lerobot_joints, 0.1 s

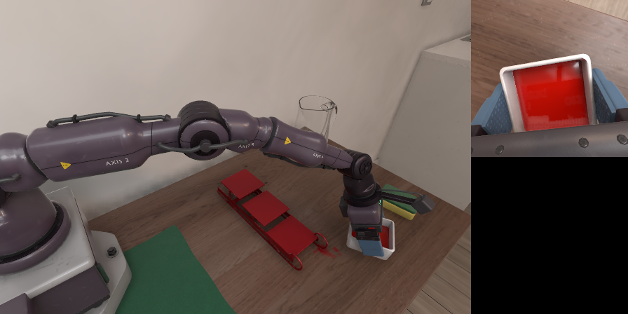R joints 24 79 0 37 -23 44 -127, 570 -308 850, 22 -40 -89, -88 -47 0, 86. Camera 122 -410 1320, 47 64 -61, 80 -59 0
{"j1.pos": 23.8, "j2.pos": 79.4, "j3.pos": -0.4, "j4.pos": 37.4, "j5.pos": -23.3, "j6.pos": 43.6, "j7.pos": -127.5, "grip.pos": 91}

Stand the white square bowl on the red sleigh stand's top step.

{"j1.pos": 23.4, "j2.pos": 67.4, "j3.pos": 1.0, "j4.pos": 55.1, "j5.pos": -24.9, "j6.pos": 36.2, "j7.pos": -131.5, "grip.pos": 81}
